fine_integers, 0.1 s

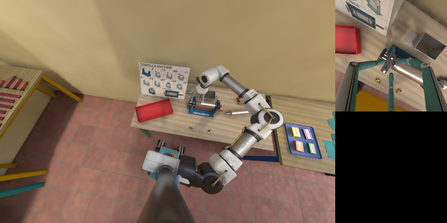R 563 -92 189, 0 3 -100, 11 -99 -3, 45, tips 0 -29 199, 25 14 199, -25 15 199. Base. Camera 83 9 1019, 34 11 -93, 28 -96 0
56310,-9244,18865,-31100,-1773,-66,4519,0,-2883,19915,2492,1449,19892,-2527,1486,19921,0,0,0

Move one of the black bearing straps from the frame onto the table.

55870,-8958,17667,-31021,-1777,28,4567,0,-2881,19911,2545,1470,19899,-2588,1509,19930,3,-16,2
